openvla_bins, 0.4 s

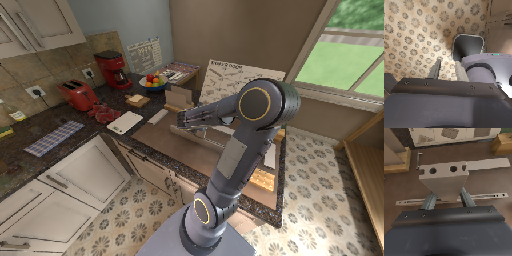R 50 -16 727, 34 6 94, 88 34 -34, 57. L -394 443 216, 0 71 71, 69 -51 51, 36. Base. Head -46 45. Camera 1593, 0 -71 -70

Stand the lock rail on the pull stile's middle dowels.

128 132 131 128 128 128 108 128 128 128 128 128 128 83 128 128 128 128 128
